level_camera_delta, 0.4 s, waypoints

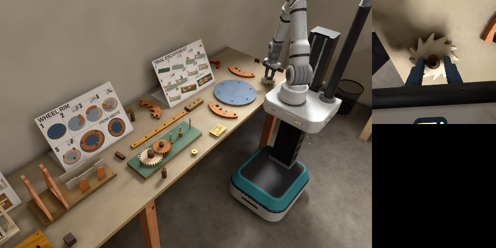R 566 1093 1681, 0 100 -1, -60 0 80, 36. Base. Camera 1113, 0 67 74, 100 0 0

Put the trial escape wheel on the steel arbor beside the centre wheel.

R500505501500500500464 B500500500
